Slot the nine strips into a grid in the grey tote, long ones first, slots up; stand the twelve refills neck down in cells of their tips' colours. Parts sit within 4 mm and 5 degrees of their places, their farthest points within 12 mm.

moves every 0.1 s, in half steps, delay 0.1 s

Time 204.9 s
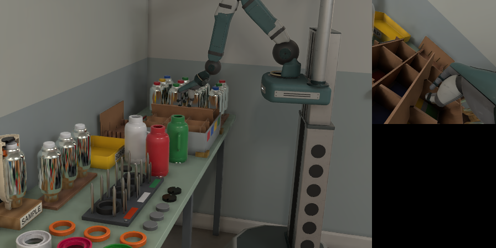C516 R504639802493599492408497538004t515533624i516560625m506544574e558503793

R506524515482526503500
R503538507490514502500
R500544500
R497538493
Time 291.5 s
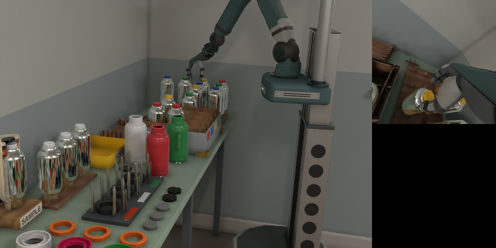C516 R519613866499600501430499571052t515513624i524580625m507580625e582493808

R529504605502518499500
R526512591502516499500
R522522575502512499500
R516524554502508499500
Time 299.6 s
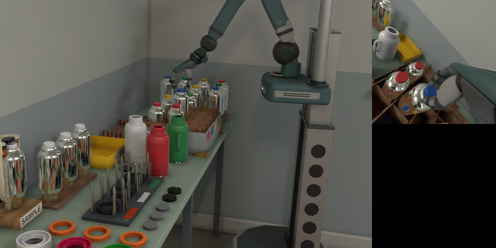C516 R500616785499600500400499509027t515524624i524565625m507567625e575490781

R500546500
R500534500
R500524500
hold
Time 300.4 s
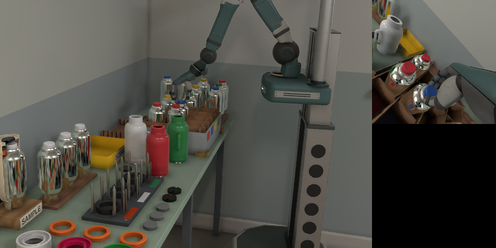C516 R500626785499600500400499509027t515524624i524565625m507567625e567494782

R500500500t501505499i500498499m500498499
Rt500499500i500501500m500501500
R500496500t499497500i500503500m500503500
R500492500t500495500i500505500m500505500
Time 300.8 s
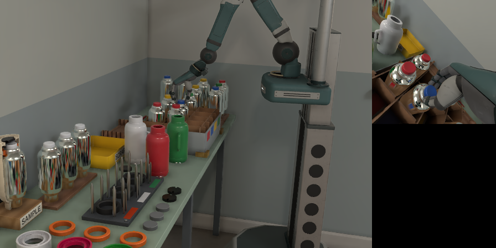C516 R500626785499600500400499509030t515523624i524567625m506568625e568494782

R500486500t500488500i500514500m500512500
R501476502t500492500i500512500m500510500
R498458511500504500500
R495444527500508500500i500502500
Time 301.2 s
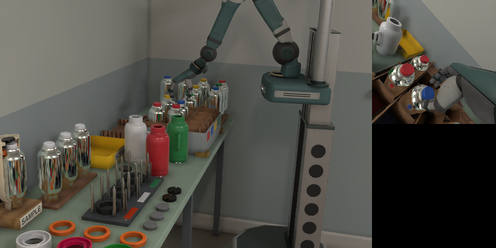C516 R500622785499600500400499510051t515513624i524580625m506579625e573491782

R492458559500514500500
R489480590500520500500
R486494606500524500500
R486500610500524500500
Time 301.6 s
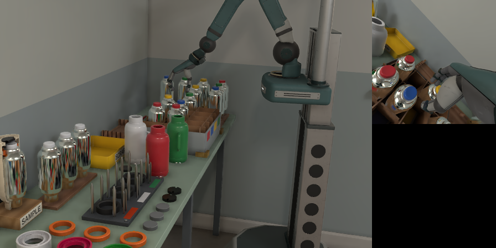C516 R497614800499600500402499522053t515513624i524580625m506580625e576490787

R488500611500524500500
R489500613500522500500
R488500611502520499500
R489502613502520499500
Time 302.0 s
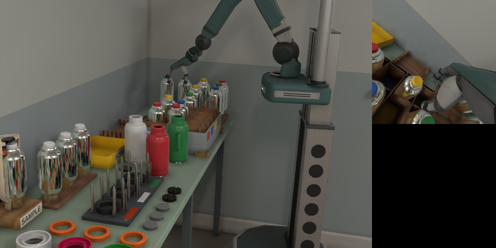C516 R494614823499600500408499539053t515513624i524580625m506580625e573493795

R488500611501520502500
R488500611501518502500
R488500611502518499500
R488500611502516499500
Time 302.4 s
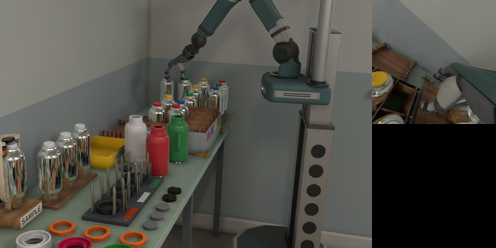C516 R491614846499600500414499552053t515513624i524580625m506580625e569498805

R490500610503516501500
R489500609501516502500
R489500609500514500500
R488500609502512499500
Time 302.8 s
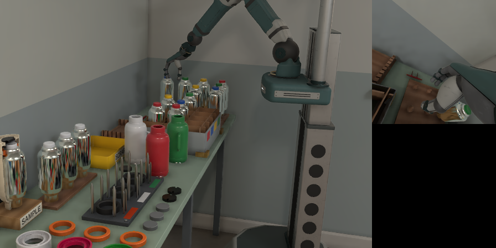C516 R488614870499600500421500562053t515513624i524580625m506580625e566506815

R489500609503512501500
R489500607501512502500
R489500607501512502500
R488500609501512502500
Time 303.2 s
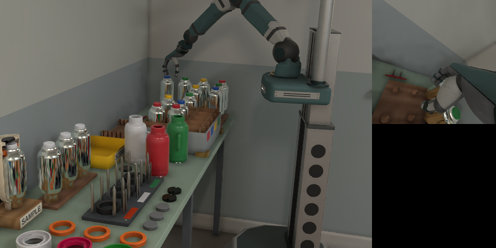C516 R485614893500600500427500569053t515513624i524580625m506580625e563517826

R487500607503510501500
R487504603503508501500
R489512592503508501500
R490520576501506502500
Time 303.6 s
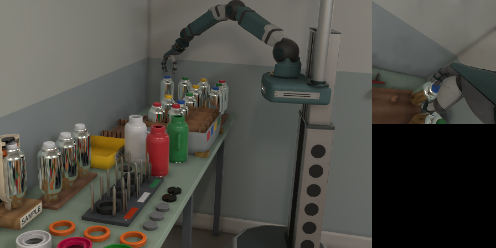C516 R482615916500600501433499574053t515513624i524580625m506580625e560534837

R494524553501504502500
R497522533503502501500
R499510515
R500502504
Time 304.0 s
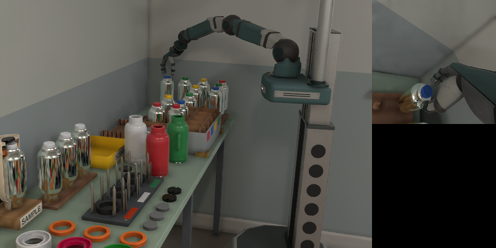C516 R481619926499600501435499576053t515513624i524580625m506580625e559546841

hold
hold
hold
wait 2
R498508501t500506500i500495500m500495500
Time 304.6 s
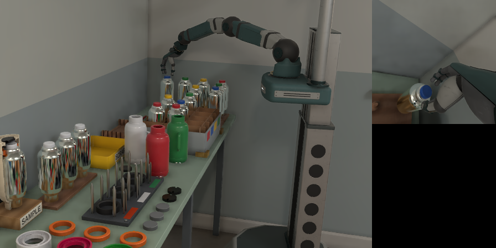C516 R481619927499600501435498576053t515513624i524580625m506580625e559546841

R494518500
R494522500498500501500t500505500i500495500m500495500
R494520500t500504500i500495500m500496500
R496512500t500504500i500495500m500496500
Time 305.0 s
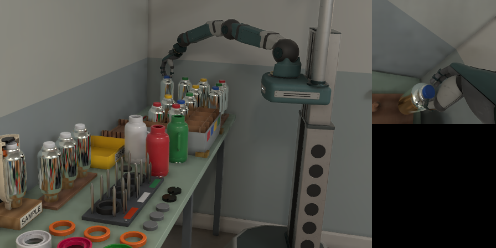C516 R479623927499600501435499576040t515519624i524574625m506574625e558551842

Rt500504500i500495500m500496500
R500500500500500500500t500504500i500494500m500496500
Rt500504500i500495500m500496500
Rt500504500i500494500m500496500
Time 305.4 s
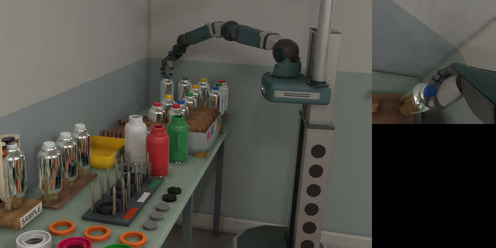C516 R479624927499600501435499576031t515523624i524568626m506569625e557552842

Rt500499500i500499500m500498500
Rt500507499i499497499m500498499
Rt501515497i499494498m500495498
Rt502520494i498491497m500493497
Rt502518495
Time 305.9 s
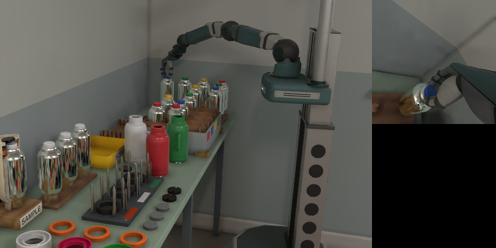C516 R479624927499600501435499576027t515525624i524566625m506568625e558552842

Rt501518495i498490497m499491497
hold
R500498500
R500486500
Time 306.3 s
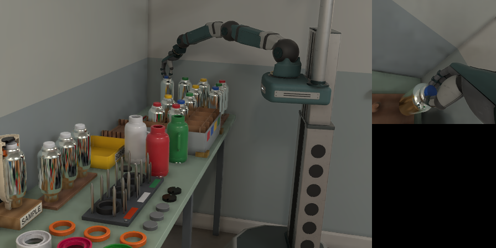C516 R479624927499600501435499576027t515525624i523566625m506568625e558552842

R500470500
R500452500
R500436500
R499414498
